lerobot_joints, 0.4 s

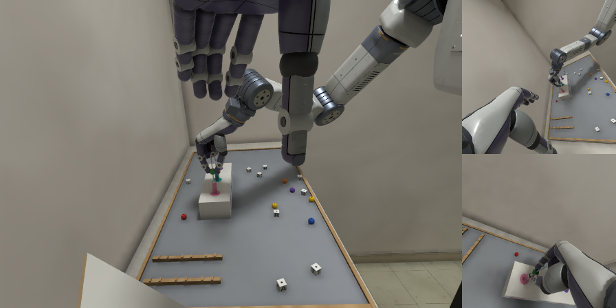R joints 27 31 -36 108 13 -85 57, 562 -189 141, 2 8 -100, 96 -28 0, 2, tips 15 36 125, 16 60 126, 6 45 63, -10 42 56, -22 41 51. L joints 42 49 -24 120 88 -75 -15, 479 151 363, 11 -23 -97, -40 88 -26, 96, tips 15 12 123, 21 -106 124, 4 -106 125, -13 -107 122, -28 -104 102. Torso joints 851. Base. Camera 493 349 408, 3 -92 -39, -100 -1 -7
{"right_j1.pos": 26.5, "right_j2.pos": 30.6, "right_j3.pos": -35.7, "right_j4.pos": 108.5, "right_j5.pos": 13.3, "right_j6.pos": -85.3, "right_j7.pos": 56.8, "right_grip.pos": 2, "right_thumb_x.pos": 15.2, "right_thumb_y.pos": 35.7, "right_thumb_z.pos": 124.6, "right_index_x.pos": 15.5, "right_index_y.pos": 60.3, "right_index_z.pos": 125.9, "right_middle_x.pos": 6.3, "right_middle_y.pos": 45.1, "right_middle_z.pos": 62.8, "right_ring_x.pos": -10.5, "right_ring_y.pos": 42.4, "right_ring_z.pos": 55.9, "right_little_x.pos": -21.8, "right_little_y.pos": 41.5, "right_little_z.pos": 51.1, "left_j1.pos": 42.3, "left_j2.pos": 49.1, "left_j3.pos": -23.8, "left_j4.pos": 119.6, "left_j5.pos": 88.1, "left_j6.pos": -75.3, "left_j7.pos": -15.1, "left_grip.pos": 100, "left_thumb_x.pos": 15.0, "left_thumb_y.pos": 12.0, "left_thumb_z.pos": 123.1, "left_index_x.pos": 21.1, "left_index_y.pos": -105.7, "left_index_z.pos": 124.2, "left_middle_x.pos": 4.0, "left_middle_y.pos": -106.2, "left_middle_z.pos": 125.3, "left_ring_x.pos": -12.5, "left_ring_y.pos": -106.9, "left_ring_z.pos": 121.5, "left_little_x.pos": -28.1, "left_little_y.pos": -104.4, "left_little_z.pos": 102.2, "t1.pos": 850.6, "forward.pos": 0.0, "left.pos": 0.0, "turn_left.pos": 0.0}

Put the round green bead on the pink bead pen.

{"right_j1.pos": 25.3, "right_j2.pos": 30.9, "right_j3.pos": -37.2, "right_j4.pos": 106.5, "right_j5.pos": 12.0, "right_j6.pos": -81.8, "right_j7.pos": 58.1, "right_grip.pos": 1, "right_thumb_x.pos": 15.4, "right_thumb_y.pos": 34.7, "right_thumb_z.pos": 124.6, "right_index_x.pos": 15.5, "right_index_y.pos": 61.5, "right_index_z.pos": 126.0, "right_middle_x.pos": 6.2, "right_middle_y.pos": 44.6, "right_middle_z.pos": 62.9, "right_ring_x.pos": -10.2, "right_ring_y.pos": 42.3, "right_ring_z.pos": 55.9, "right_little_x.pos": -21.4, "right_little_y.pos": 41.5, "right_little_z.pos": 51.1, "left_j1.pos": 42.3, "left_j2.pos": 49.1, "left_j3.pos": -23.8, "left_j4.pos": 119.6, "left_j5.pos": 88.1, "left_j6.pos": -75.3, "left_j7.pos": -15.1, "left_grip.pos": 100, "left_thumb_x.pos": 15.0, "left_thumb_y.pos": 12.0, "left_thumb_z.pos": 123.1, "left_index_x.pos": 21.1, "left_index_y.pos": -105.6, "left_index_z.pos": 124.2, "left_middle_x.pos": 4.0, "left_middle_y.pos": -106.2, "left_middle_z.pos": 125.3, "left_ring_x.pos": -12.6, "left_ring_y.pos": -106.9, "left_ring_z.pos": 121.5, "left_little_x.pos": -28.1, "left_little_y.pos": -104.4, "left_little_z.pos": 102.2, "t1.pos": 850.7, "forward.pos": 0.0, "left.pos": 0.2, "turn_left.pos": 0.0}
